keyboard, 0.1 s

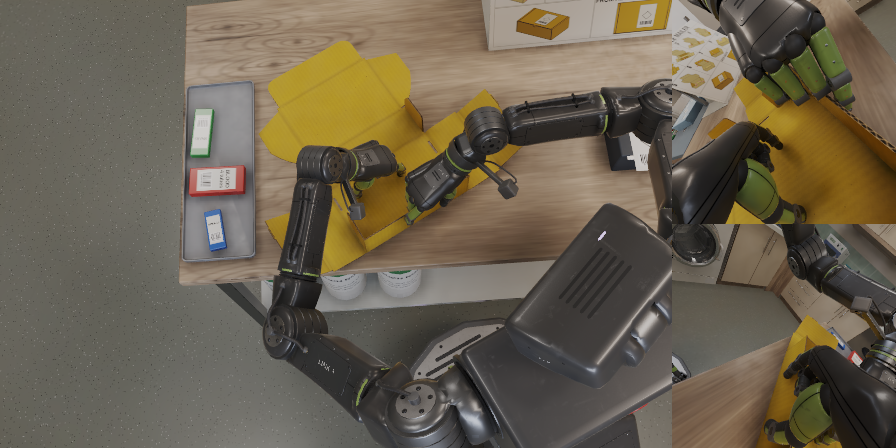R 50 1267 451, -7 100 -5, -86 -9 -50, 39, tips 14 10 124, 14 85 125, 6 43 72, -10 41 66, -21 39 60. L -42 1303 527, -1 100 2, -89 0 -47, 54, tips 12 0 124, 14 -94 125, 6 -43 73, -10 -41 65, -22 -40 59. Base. Camera 2179, -9 94 32, 100 10 0

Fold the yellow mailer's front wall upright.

L> r1
